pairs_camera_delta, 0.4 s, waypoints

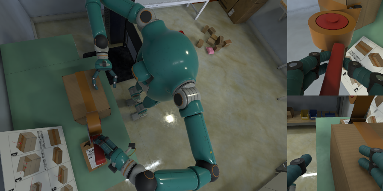R -214 -53 754, 4 98 19, -92 11 -38, 80, tips 0 -49 145, 12 48 147, -12 48 147. L -181 191 543, -80 -40 44, -6 79 61, 16, tips 0 19 146, 12 -14 146, -12 -15 146. Base. Camera 931, 21 -33 -92

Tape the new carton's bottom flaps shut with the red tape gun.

R: position x=+0 y=+2 z=+6 rotation rx=+1.1 ry=+1.7 rz=+0.0 grip=-3 thumb thumb_x=+0 thumb_y=+0 thumb_z=+1 index index_x=+0 index_y=+0 index_z=+0 middle middle_x=+0 middle_y=-7 middle_z=+0 | L: position x=+8 y=+19 z=-7 rotation rx=-0.3 ry=+0.0 rz=+0.1 grip=-15 thumb thumb_x=+0 thumb_y=-26 thumb_z=-11 index index_x=+0 index_y=+20 index_z=-10 middle middle_x=+0 middle_y=+24 middle_z=-12 | base forward=+1 left=+0 turn_left=+0.0
